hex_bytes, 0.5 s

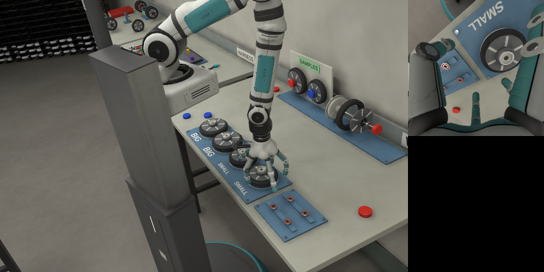R 80 857 1074, 0 100 0, 89 0 46, 123, tips 0 -71 147, 113 -36 129, 40 55 147, -41 56 147, -110 -36 132. Base. Camera 957, -9 53 85, 99 17 0

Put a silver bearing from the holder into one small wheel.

6CD78680580080080071D80089A80180080080077E74880088075B7FF800800800800800800
